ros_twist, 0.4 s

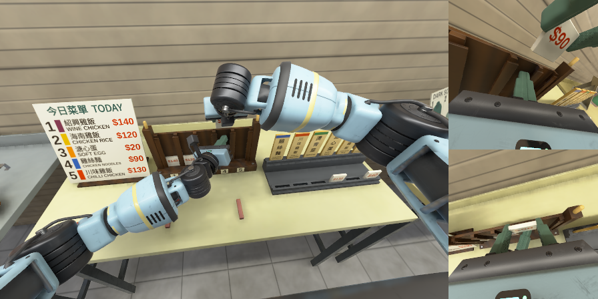R 627 -59 1059, 66 0 -75, 0 -100 1, 51. L 634 -60 965, 88 -46 -10, -40 -85 34, 0. Base. Head -7 44. Camera 173 -9 1362, 71 -8 -70, -11 -99 0

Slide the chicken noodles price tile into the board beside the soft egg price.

right_twist: {linear: {x: 0.025, y: 0.001, z: -0.029}, angular: {x: 0.00, y: 0.00, z: 0.00}}
right_gripper: {position: 0.040}
left_twist: {linear: {x: 0.000, y: 0.000, z: 0.000}, angular: {x: 0.00, y: 0.00, z: 0.00}}
left_gripper: {position: 0.000}
cmd_vel: {linear: {x: 0.000, y: 0.000}, angular: {z: 0.000}}
head: {pan: 0.00, tilt: 0.00}
